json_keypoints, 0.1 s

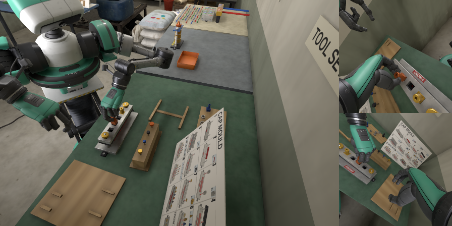R 436 -133 235, 0 1 -100, 71 70 0, 39, tips 14 20 124, 24 74 125, 6 74 125, -10 40 66, -22 39 60. L 378 63 119, 4 2 -100, -35 94 0, 13, tips 15 -32 124, 24 -60 126, 7 -60 126, -10 -43 56, -22 -42 51. Base. Camera 968 -104 702, -56 46 -70, 60 80 4
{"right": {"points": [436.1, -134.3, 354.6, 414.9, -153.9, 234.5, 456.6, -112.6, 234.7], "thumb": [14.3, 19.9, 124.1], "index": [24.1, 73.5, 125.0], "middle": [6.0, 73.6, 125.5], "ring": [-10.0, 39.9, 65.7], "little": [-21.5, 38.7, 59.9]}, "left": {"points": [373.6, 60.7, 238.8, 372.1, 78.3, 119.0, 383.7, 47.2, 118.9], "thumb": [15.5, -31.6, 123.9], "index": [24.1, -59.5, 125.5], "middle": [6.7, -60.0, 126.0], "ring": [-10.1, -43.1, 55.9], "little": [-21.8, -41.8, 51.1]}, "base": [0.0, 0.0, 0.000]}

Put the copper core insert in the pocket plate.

{"right": {"points": [436.0, -134.2, 354.6, 414.8, -153.8, 234.5, 456.6, -112.5, 234.7], "thumb": [14.5, 19.9, 124.2], "index": [23.7, 74.2, 125.0], "ring": [-10.0, 39.9, 65.6], "little": [-21.3, 38.6, 60.0]}, "left": {"points": [372.8, 60.5, 235.5, 375.4, 71.3, 115.5, 382.2, 52.2, 115.7], "thumb": [17.0, -43.5, 120.4], "index": [22.9, -53.7, 123.7], "middle": [6.4, -54.7, 124.0], "ring": [-10.2, -43.4, 55.7], "little": [-21.1, -41.0, 51.7]}, "base": [-0.1, 0.0, 0.000]}
